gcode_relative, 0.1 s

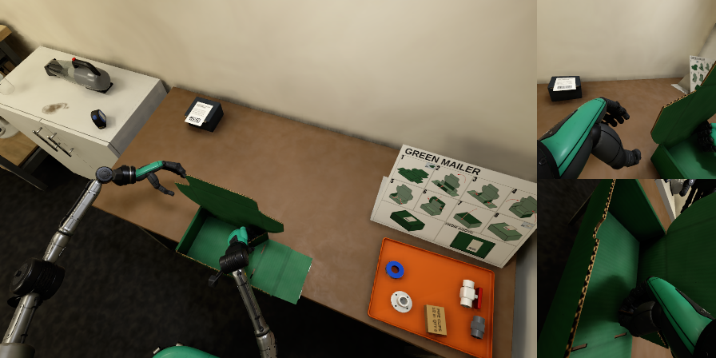R 624 -130 17, 23 -37 -90, 60 78 -17, 0, tips 13 35 124, 20 49 123, 4 48 124, -12 49 121, -28 51 109. L 733 156 137, -11 -74 -67, -97 24 -10, 58, tips 15 -10 124, 21 -83 125, 4 -83 125, -13 -84 122, -27 -85 109. Base. Camera 385 -350 1027, 44 20 -87, 30 -95 -7

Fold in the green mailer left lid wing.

T2 G91 G1 X0.5 Y-0.2 Z0.3 A-0.1 B0.0 C0.3 S58.1
